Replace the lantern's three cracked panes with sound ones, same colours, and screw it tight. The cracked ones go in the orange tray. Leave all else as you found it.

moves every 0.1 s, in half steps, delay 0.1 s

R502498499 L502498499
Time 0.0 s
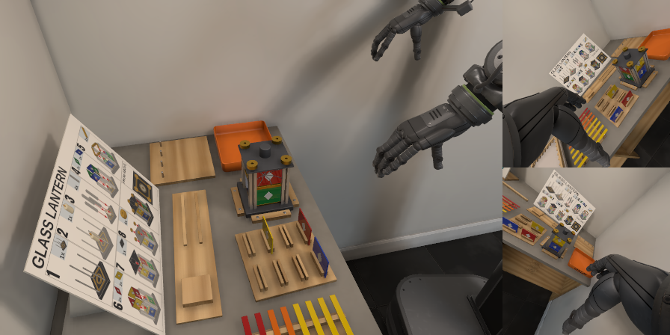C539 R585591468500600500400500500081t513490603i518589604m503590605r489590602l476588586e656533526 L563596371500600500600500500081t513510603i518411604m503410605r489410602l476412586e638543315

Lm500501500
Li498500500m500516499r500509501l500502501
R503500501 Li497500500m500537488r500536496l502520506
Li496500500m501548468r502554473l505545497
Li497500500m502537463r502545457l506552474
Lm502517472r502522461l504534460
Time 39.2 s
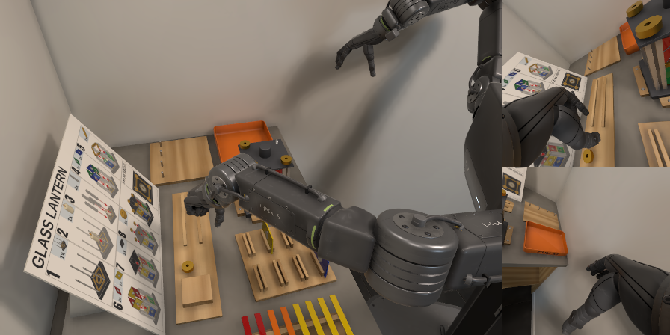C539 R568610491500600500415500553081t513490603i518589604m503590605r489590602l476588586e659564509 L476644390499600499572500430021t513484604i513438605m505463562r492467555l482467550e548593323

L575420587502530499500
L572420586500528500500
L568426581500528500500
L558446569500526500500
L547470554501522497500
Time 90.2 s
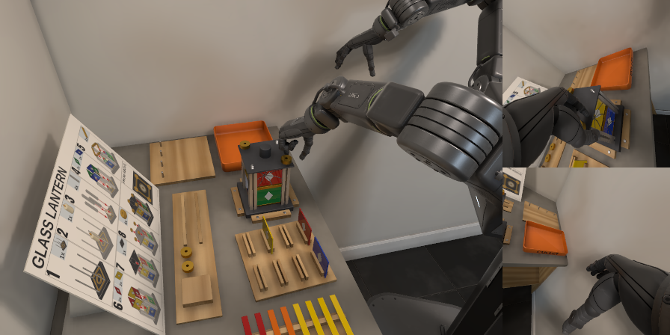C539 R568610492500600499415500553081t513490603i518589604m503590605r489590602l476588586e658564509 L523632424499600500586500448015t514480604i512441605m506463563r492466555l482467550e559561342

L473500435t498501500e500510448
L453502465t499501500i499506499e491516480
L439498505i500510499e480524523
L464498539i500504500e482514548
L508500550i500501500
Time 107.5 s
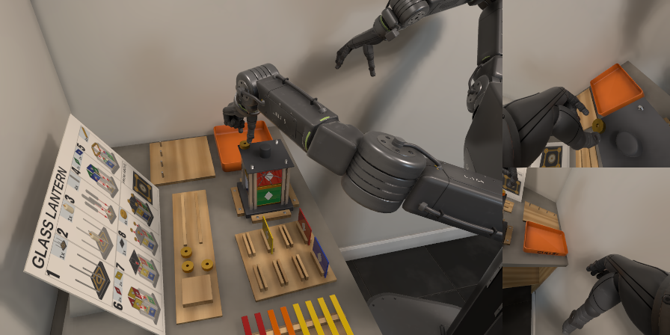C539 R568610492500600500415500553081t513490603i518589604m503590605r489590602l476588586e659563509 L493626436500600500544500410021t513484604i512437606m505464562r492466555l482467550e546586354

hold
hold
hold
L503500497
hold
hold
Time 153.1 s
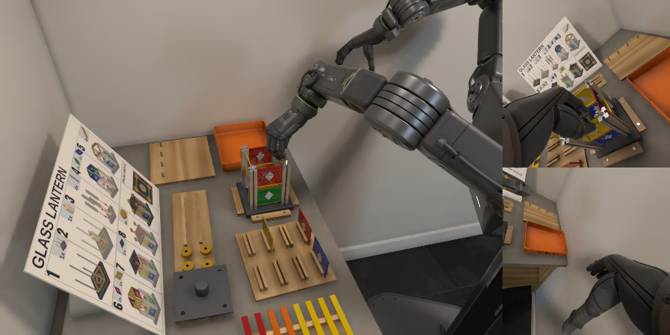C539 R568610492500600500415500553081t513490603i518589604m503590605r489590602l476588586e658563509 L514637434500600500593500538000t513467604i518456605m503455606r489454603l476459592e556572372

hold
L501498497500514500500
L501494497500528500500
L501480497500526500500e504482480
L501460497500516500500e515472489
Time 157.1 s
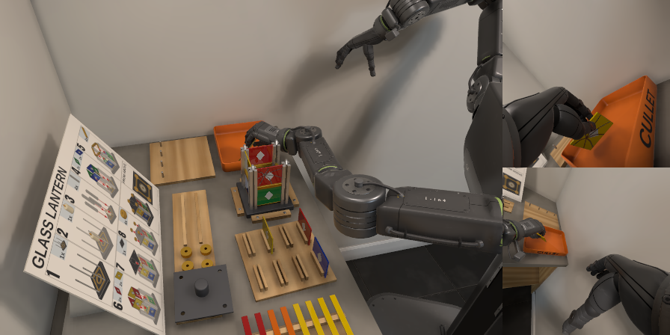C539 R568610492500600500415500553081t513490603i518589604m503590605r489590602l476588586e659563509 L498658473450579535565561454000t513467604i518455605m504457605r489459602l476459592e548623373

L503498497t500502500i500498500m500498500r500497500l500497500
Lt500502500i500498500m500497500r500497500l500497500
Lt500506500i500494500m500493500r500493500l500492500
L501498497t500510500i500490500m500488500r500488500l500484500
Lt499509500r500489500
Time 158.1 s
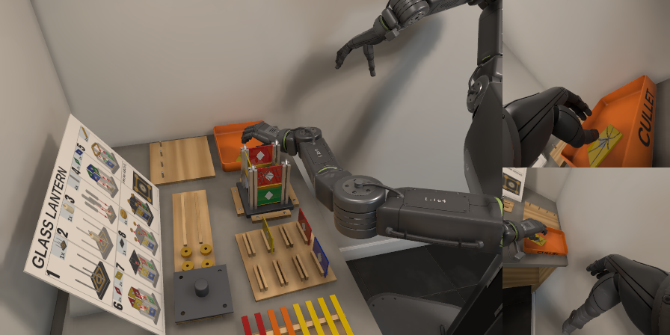C539 R568610492500600500415500553081t513490603i518589604m503590605r489590602l476588586e659563509 L498658473450579535564561454024t513479604i518443605m504442605r489442602l476441592e548623373

hold
L501484497500496500500t500499500r500501500e503504501
L501466497501492496500t500495499i500502499m500501499e502502506
L502434493499478485500t500498500i500501500m500501500
L506408485498464473500t500496499i500502500m500501500
L512392471495452466500t501492499i500503500m500502500e502424527
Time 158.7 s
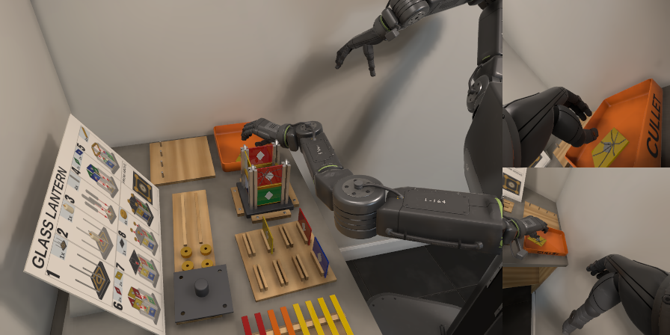C539 R568610492500600500415500553081t513490603i518589604m503590605r489590602l476588586e659563509 L498654473451580533569559458021t513477604i518444605m504443605r489443602l476441592e548623373

L519394454494446462500t500501500i500499500m499500500e502408527
L527404434495444459500t500503501i500499500e502392512
L534418417495446459500m500499500e507354496
L539434401494446462500e519326481
L539444388494446462500e536318474
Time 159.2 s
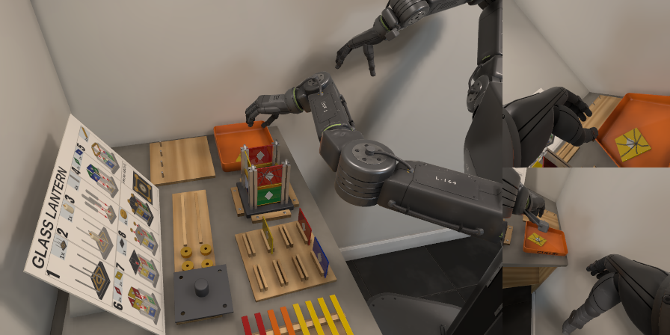C539 R568610492500600500415500553081t513490603i518589604m503590605r489590602l476588586e658563509 L503634463466593515592536487021t513477604i518444605m503443605r489443602l476441592e548603376

L539452382495446464500e548336472
L537458387495448464500e552364472
L530474404496452468500e545404483
L523494427494458470500e535442497
L514516453496468476500e523474512
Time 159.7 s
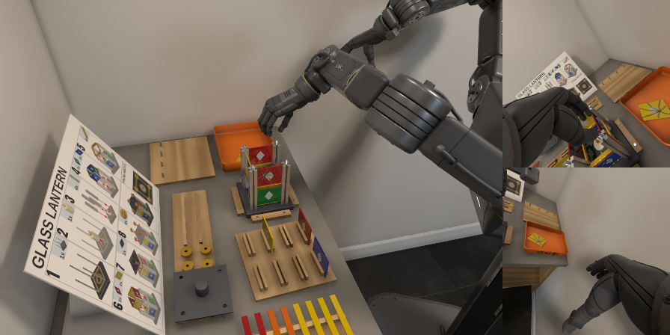C539 R568610492500600500415500553081t513490603i518589604m503590605r489590602l476588586e658563509 L511625440488599503597511522021t513477605i518444605m503443605r489443602l476441592e557570370

L506526475496476482500e513494519
L503520489499486490500
hold
hold
hold
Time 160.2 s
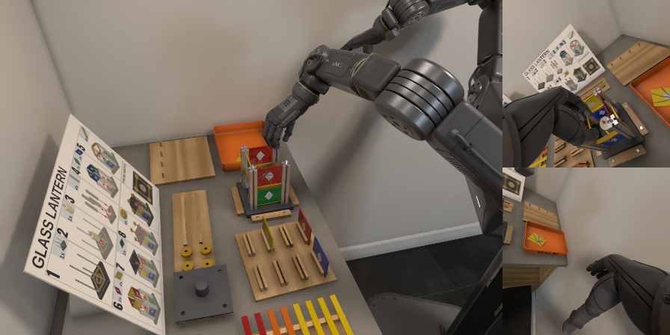C539 R568610492500600500415500553081t513490603i518589604m503590605r489590602l476588586e658563509 L514628434500600500593500538021t513477605i518444605m503443605r489443602l476441592e559567372

hold
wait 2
L501514496500498500500
L501532496
L501556496500496500500e478536505
L501574497e472550505
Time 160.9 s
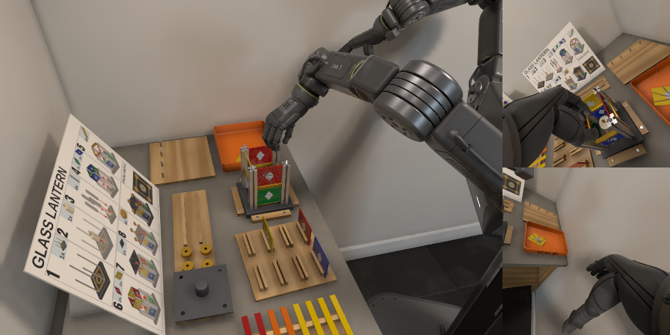C539 R568610492500600500415500553081t513490603i518589604m503590605r489590602l476588586e658563509 L513631434500600500592500539021t513477605i518444605m503443605r489443602l476441592e559568372

L503584497e468560504
L503584497e470560506
L503566497e477548501
L501548497e485536505
L501526497e492522507
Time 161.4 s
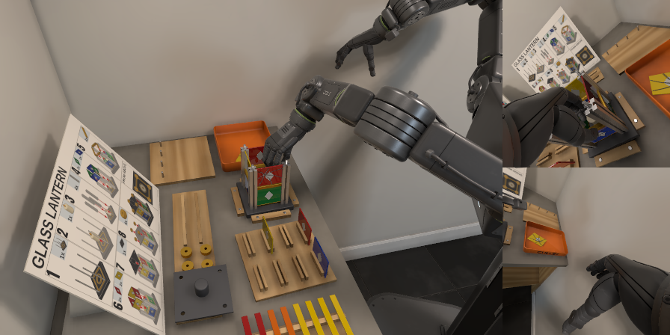C539 R568610492500600500415500553081t513490603i518589604m503590605r489590602l476588586e659563509 L513647434500600500592500540021t513477605i518444605m503443605r489443602l476441592e553579373

Le497510503
hold
hold
Lt500497500i500501500m500502500r500502500l501503500
Lt500495500i500504500m500505500r500505500l501506500
Lt500495500
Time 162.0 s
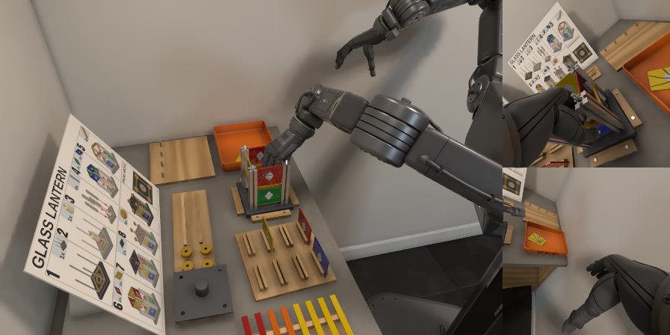C539 R568610492500600500415500553081t513490603i518589604m503590605r489590602l476588586e659563509 L513651434500600500592500540020t513476605i518444605m503444605r489444602l477442592e552581373

Lt500495500i500504500m500505500r500505500l500506500
Lt500495500i500504500m500505500r500505500l500506500
Lt500499500i500504500m500505500r500505500l500506500
Lt500501499i500504500m500505500r500505500l500506500
Lt500501499i500504500m500505500r500499500
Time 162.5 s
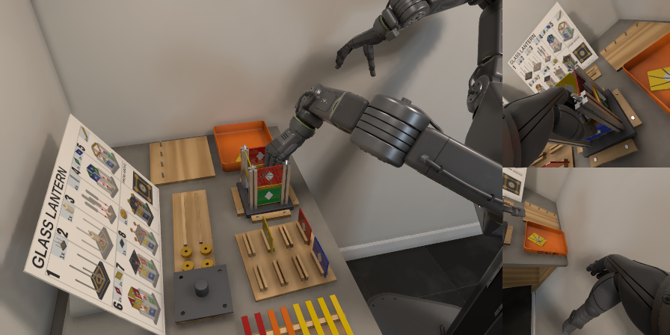C539 R568610492500600500415500553081t513490603i518589604m503590605r489590602l476588586e659563509 L513651434500600500592500540009t513473605i518451605m503452605r489451602l477451592e552581373

Li500504500m500501500l500500499
L504498499i500504500
Li500505500
Lt500496499i500501499m500503499r500501500l499500500
Lt501492498i499502498m500504498l499500500
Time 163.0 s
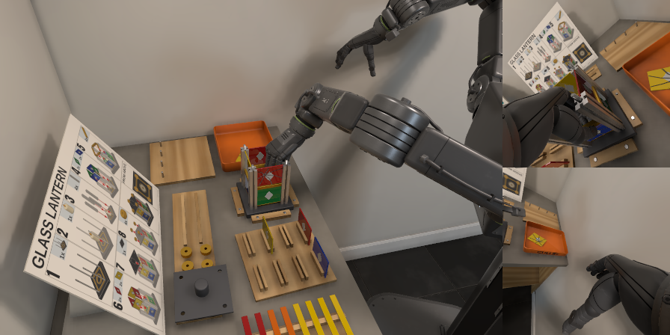C539 R568610492500600500415500553081t513490603i518589604m503590605r489590602l476588586e659563509 L514650434500600500592500540008t512474604i518455606m503453606r489449602l477452591e552581373

Lt501487496i499504497m500505498r501502499
Lr501502499l500501500
Li500506498
Lm501505498r500501500
Lt502489497
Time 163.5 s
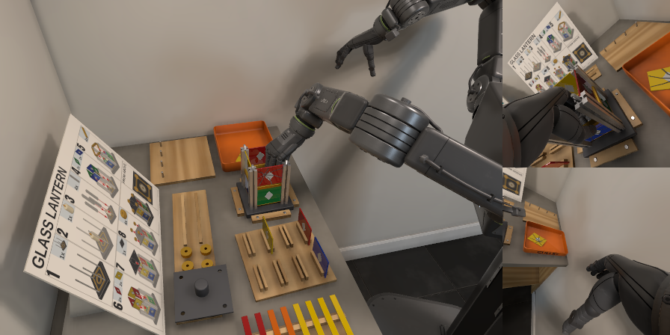C539 R568610492500600500415500553081t513490603i518589604m503590605r489590602l476588586e659563509 L513651434500600500592500539005t512472604i518455605m503453605r490451602l477453592e552581373

Ll500501500
hold
L501498497500502500500
L501498497500514500500
L501494497500526500500
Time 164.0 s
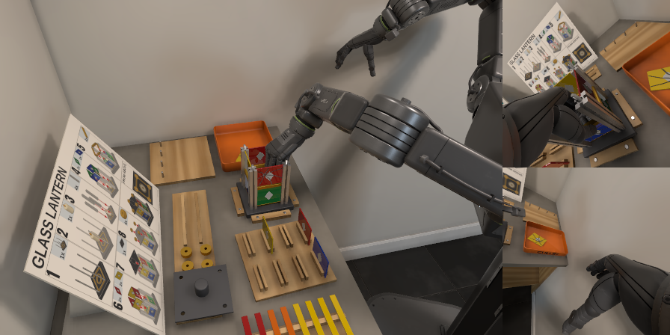C539 R568610492500600500415500553081t513490603i518589604m503590605r489590602l476588586e659563509 L513651434500600500592500539005t513472604i518455605m504453605r490451602l478453592e552581373

L501482497500526500500e505476484
L501464497t500493498i499504499m500504499e515462493
L501436497e525448498
L503414497500504500500e528444495
L503400497i500505498e532442494
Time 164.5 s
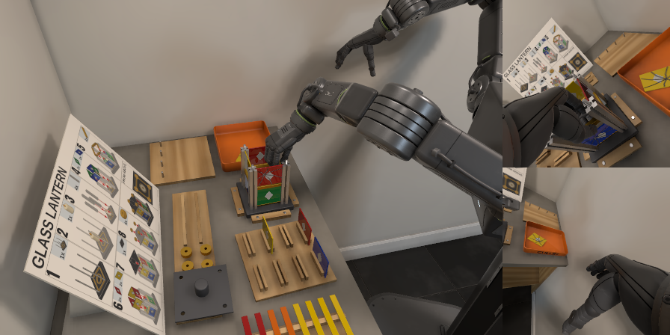C539 R568610492500600500415500553081t513490603i518589604m503590605r489590602l476588586e659563509 L513644434500600500596500526005t513472604i517454605m504454606r490451602l477454592e554575370

L501400496t500491497i500506497e529450491
L491418492500502500500t500490496m500504497r500501500e523462493
L478444484501502502500t500488496i500506497e513478489
L452470469501504502500e498496480
L428486452t500489497r500501500e484510471
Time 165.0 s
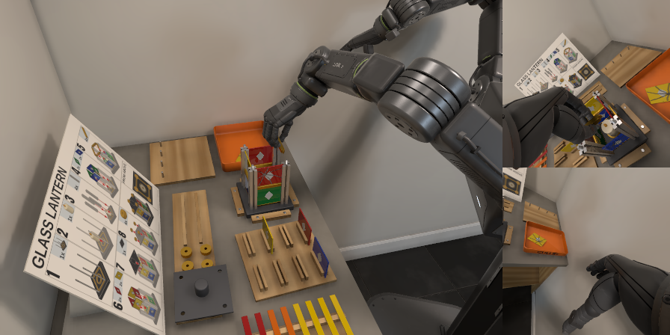C539 R568610492500600500415500553081t513490603i518589604m503590605r489590602l476588586e658563509 L511627433500600500597500524005t513472604i518455605m504454605r490452602l477454592e559565368

L408494437501504502500
L395498431499504503500t500491497i499505498
L393500430499504503500t499492498m500504499
L391504430499504503500t500491497
L393516430499504503500t500490497i499506498m500504498r500501500
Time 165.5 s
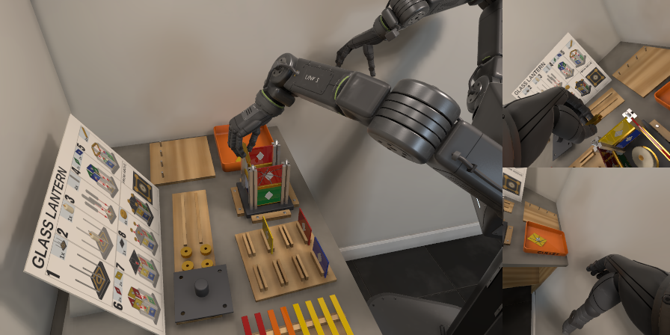C539 R568610492500600500415500553081t513490603i518589604m503590605r489590602l476588586e659563509 L491626420499600500598501521005t513472604i518455605m504454605r490453602l477454592e555569361

L395530431501504502500t500489496
L404554437499506504500t500488496i499507497m500505497e462578481
L417576445m500505498r500501500e463588485
L438600457499506504500i500508497e467590488
L456616468e475586495
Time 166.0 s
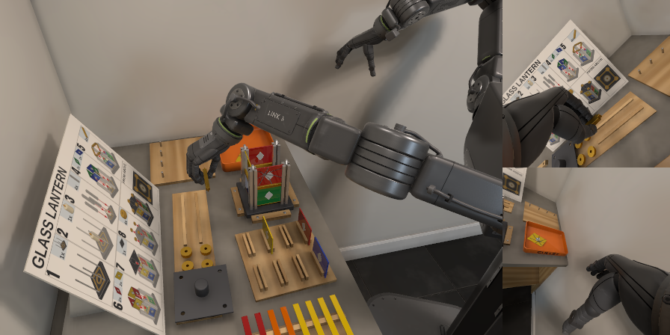C539 R568610492500600500415500553081t513490603i518589604m503590605r489590602l476588586e659563509 L469635407498600499598502518005t513471604i517454605m503454605r490454602l477454592e547583356

L477622482501506504500e479586492
L491618490
L499596496501504502500t499488496r500502499
L501568497t499490497i499506498m500504498
L502536499t499492498i500505499
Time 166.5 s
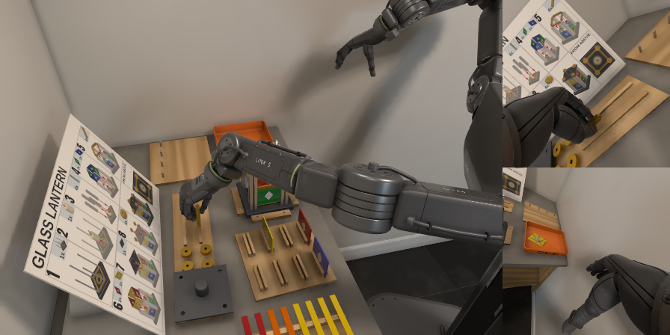C539 R568610492500600500415500553081t513490603i518589604m503590605r489590602l476588586e659564509 L464659404497600499599503514004t513472604i518455605m503455605r490454602l477454592e543599355

Li500505498r500501500
L504504499r500499500
Lm501503499
hold
hold
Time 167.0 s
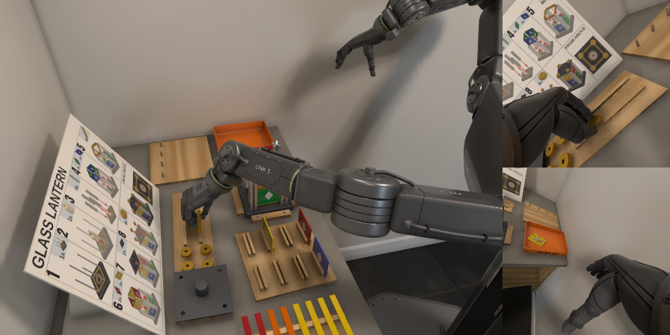C539 R568610492500600500415500553081t513490603i518589604m503590605r489590602l476588586e659563509 L465663404496600499599504514005t513472604i518455605m503454606r490453602l477454592e543602355

hold
L501504496499498498500
L499512492499496496500
L499518492499494496500
L500520494
